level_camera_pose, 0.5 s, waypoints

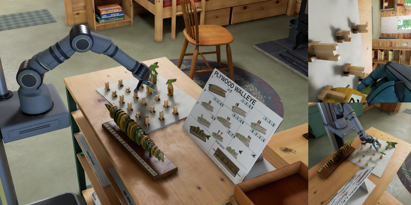R -27 994 1743, 53 77 36, -56 0 83, 34, tips 13 7 104, 13 71 105, 6 37 62. Base. Camera 1059, 0 53 85, 100 0 0
R493749686553577536444500583034t500500500i500500500m500500500 B500500500

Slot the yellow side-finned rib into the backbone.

R493750686553577536444500583029t500505500i500494500
